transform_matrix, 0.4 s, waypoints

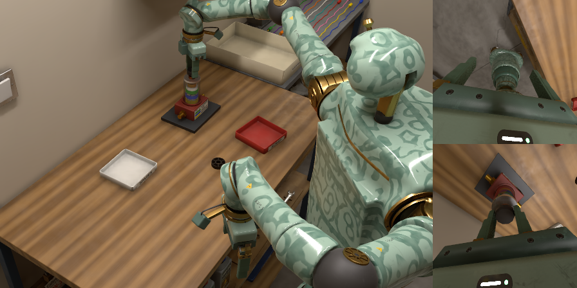R 341 -694 184, 1 0 -100, -21 98 0, 36. L 399 101 237, 0 0 -100, 0 -100 0, 110. Base. Camera 628 762 1118, -20 -74 -64, -97 22 4
right matrix: -0.978 -0.208 0.008 0.341 -0.208 0.978 -0.002 -0.694 -0.007 -0.004 -1.000 0.184; gripper: 0.036
left matrix: 1.000 0.000 -0.001 0.399 0.000 -1.000 0.000 0.101 -0.001 0.000 -1.000 0.237; gripper: 0.110
base: 0.000 0.000 0.000

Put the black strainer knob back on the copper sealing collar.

right matrix: -0.844 0.537 0.008 0.341 0.537 0.844 0.007 -0.693 -0.003 0.011 -1.000 0.180; gripper: 0.024
